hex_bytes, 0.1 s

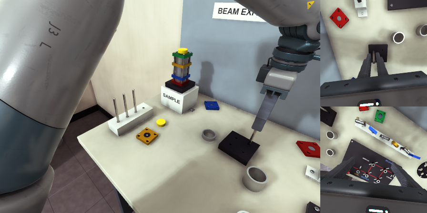R 464 156 53, 0 100 0, 92 0 -39, 128. L 277 288 330, 0 100 0, -64 0 -76, 17. Base. Head 23 35. Camera 396, 0 57 82, 100 0 0

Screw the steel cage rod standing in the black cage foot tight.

8008008008008008000008037FA8077FE7FF926FFF800800800800800
